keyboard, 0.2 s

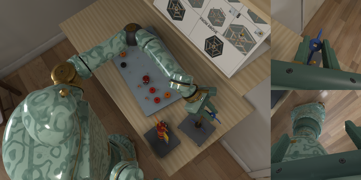R -101 894 29, 0 100 0, 10 0 -99, 110. L 195 921 271, 60 70 -39, -54 -1 -84, 25. Base. Camera 1187, -10 92 39, 99 11 0

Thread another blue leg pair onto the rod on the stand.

L> a12 f1 w4 x10
